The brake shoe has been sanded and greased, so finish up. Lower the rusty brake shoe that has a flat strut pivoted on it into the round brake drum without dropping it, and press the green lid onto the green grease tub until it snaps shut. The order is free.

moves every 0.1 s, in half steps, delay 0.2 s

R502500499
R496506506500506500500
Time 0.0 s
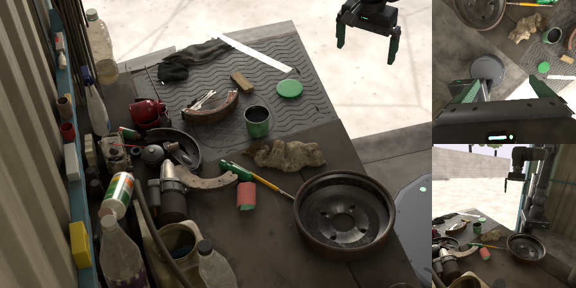C547 R561768560500600500416500555110e650688573

R487516517500514500495
R474532535500528500500
R461548552500540500491
R453560564500550500500
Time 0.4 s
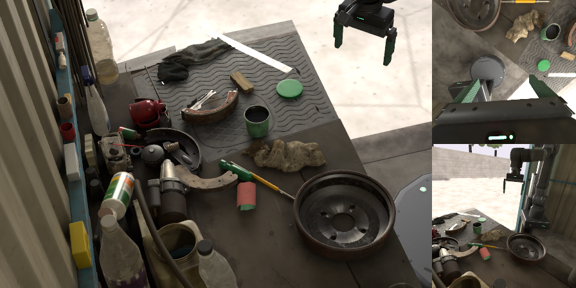C547 R558772564500600500423500564106e647688572

R450564567501554502496
R448564569501556502500
R448564569501556502497
R447566570502556499500
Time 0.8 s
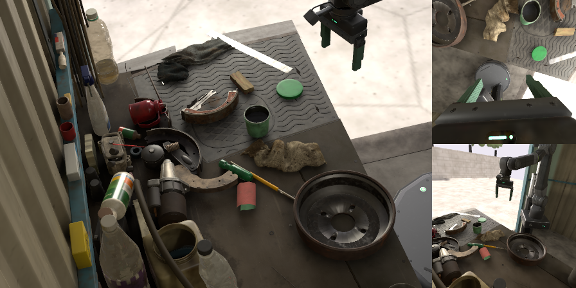C547 R547786579500600500454500589097e632691572

R447564570502556499496
R447564570501556502500
R448564569501556502500
R451566566501548502500
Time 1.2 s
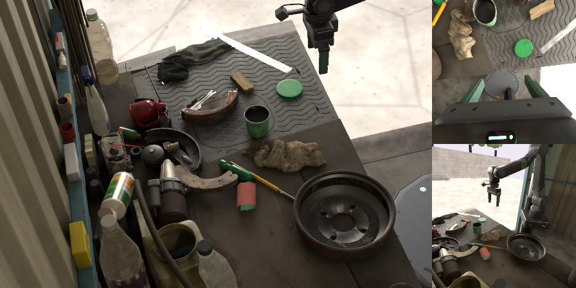C547 R535800594501600500494500600090e614697576

R455566559501536502500
R466568546501522502500
R475574532503508501497
R487568517503502501497
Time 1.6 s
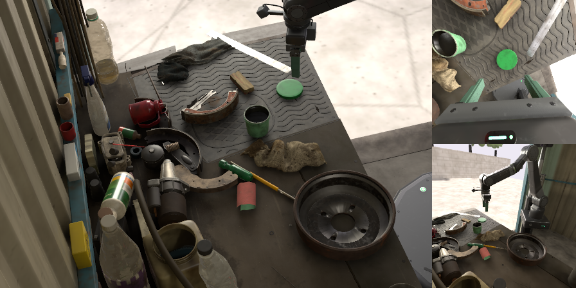C547 R526815607500600499522501597090e599706582

R496550506501500502497
R503528501
hold
R502500499
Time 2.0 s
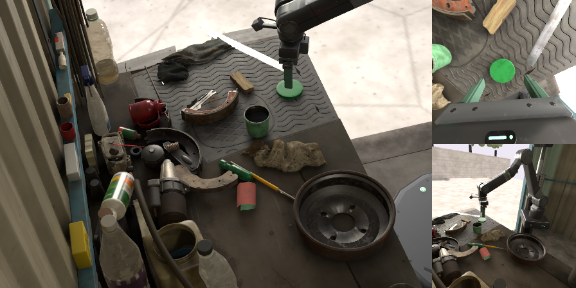C547 R524827610500600500523500597087e592711584

hold
hold
R502500499
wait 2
R504498499
